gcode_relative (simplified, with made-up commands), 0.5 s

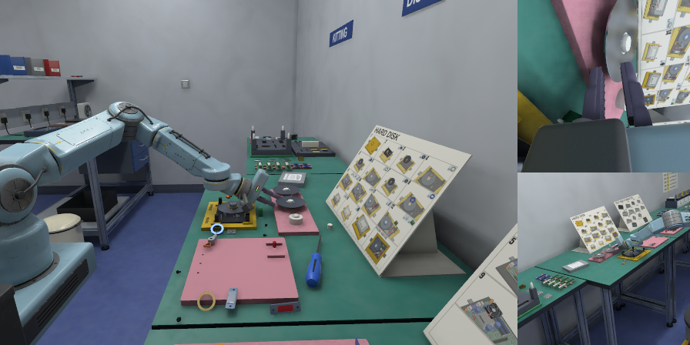R 392 -567 853, 7 -88 -47, 3 -47 88, 17. Base. Camera -508 -496 1219, 96 -3 -29, -3 -100 0

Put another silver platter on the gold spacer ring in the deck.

G91 G1 X1.0 Y-9.3 Z-2.7 A0.0 B0.0 C0.0 S13.8
